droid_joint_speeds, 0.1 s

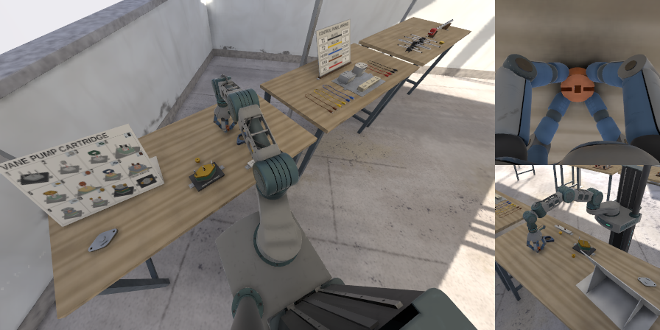R joints 20 -20 63 49 0 67 -61, 746 -61 20, 0 0 -100, 48 87 0, 35, tips 0 -27 157, 27 0 157, 0 27 157, -26 0 157. Torso joints 579. Base. Camera 5 133 719, 51 -23 -83, -41 -91 0

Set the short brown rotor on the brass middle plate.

[0.30, -0.46, -0.64, 0.85, 0.03, -0.44, 0.13, 0.88, 0.000, 0.000, 0.000, 0.000, 0.000, 0.000, 0.000, 0.000, 0.000, 0.000, 0.000, 0.000, 0.000, 0.000, 0.000, 0.00]
